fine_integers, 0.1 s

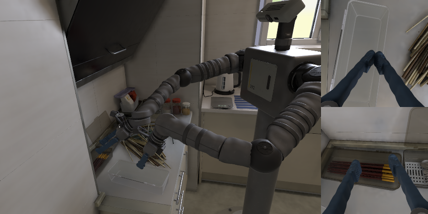R 861 -91 96, 81 -13 -57, -17 -99 0, 60. L 689 72 74, 42 -27 -87, -55 -84 -1, 0. Camera 731 811 654, -17 -90 -39, -98 21 -5
86136,-9085,9565,27110,-2281,14178,5951,68898,7177,7430,27805,-8358,7478,0

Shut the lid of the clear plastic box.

86952,-9205,7199,27371,-2299,13711,5951,69289,7141,9420,27633,-8256,7603,0
